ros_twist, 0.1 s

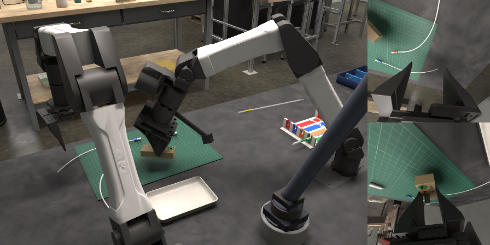R 352 100 45, 34 33 -88, -73 68 -3, 32. L 400 296 117, -1 -2 -100, -4 100 -2, 75. Camera -334 463 581, 73 -46 -51, -54 -84 -1

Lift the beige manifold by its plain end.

right_twist: {linear: {x: 0.015, y: -0.014, z: -0.025}, angular: {x: 0.05, y: -0.01, z: 1.01}}
right_gripper: {position: 0.022}
left_twist: {linear: {x: 0.000, y: 0.000, z: 0.000}, angular: {x: 0.00, y: 0.00, z: 0.00}}
left_gripper: {position: 0.075}
